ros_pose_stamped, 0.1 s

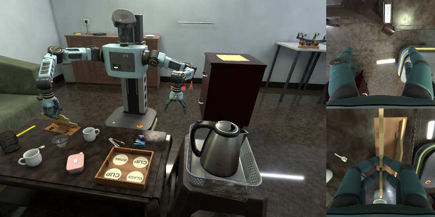R 557 -287 534, 0 0 -100, -99 10 0, 0, tips 19 -7 130, 19 8 131, -19 8 131, -19 -7 130. L 354 445 565, 0 0 -100, 0 -100 0, 112, tips 19 66 131, 19 -66 131, -19 -66 131, -19 66 131. Base. Camera 1362 547 1117, -87 -16 -47, -19 98 2
right_pose: {position: {x: 0.5569, y: -0.2872, z: 0.5341}, orientation: {x: -0.670, y: 0.742, z: -0.001, w: 0.002}}
right_gripper: {position: 0.0000}
right_thumb: {thumb_x: 0.0186, thumb_y: -0.0068, thumb_z: 0.1297}
right_index: {index_x: 0.0186, index_y: 0.0081, index_z: 0.1307}
right_middle: {middle_x: -0.0186, middle_y: 0.0078, middle_z: 0.1307}
right_ring: {ring_x: -0.0186, ring_y: -0.0072, ring_z: 0.1305}
left_pose: {position: {x: 0.3540, y: 0.4454, z: 0.5651}, orientation: {x: 1.000, y: -0.001, z: -0.001, w: 0.000}}
left_gripper: {position: 0.1117}
left_thumb: {thumb_x: 0.0186, thumb_y: 0.0661, thumb_z: 0.1310}
left_index: {index_x: 0.0186, index_y: -0.0661, index_z: 0.1310}
left_middle: {middle_x: -0.0186, middle_y: -0.0661, middle_z: 0.1310}
left_ring: {ring_x: -0.0186, ring_y: 0.0662, ring_z: 0.1310}
base: {forward: 0.0000, left: 0.0000, turn_left: 0.000}

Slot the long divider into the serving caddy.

right_pose: {position: {x: 0.5564, y: -0.2884, z: 0.5339}, orientation: {x: -0.670, y: 0.742, z: -0.001, w: 0.001}}
right_thumb: {thumb_x: 0.0186, thumb_y: 0.0195, thumb_z: 0.1115}
right_index: {index_x: 0.0186, index_y: -0.0317, index_z: 0.0968}
right_middle: {middle_x: -0.0186, middle_y: -0.0316, middle_z: 0.0971}
right_ring: {ring_x: -0.0186, ring_y: 0.0322, ring_z: 0.0969}
left_pose: {position: {x: 0.3535, y: 0.4443, z: 0.5663}, orientation: {x: 1.000, y: -0.001, z: -0.001, w: 0.000}}
base: {forward: 0.0033, left: 0.0055, turn_left: 0.010}
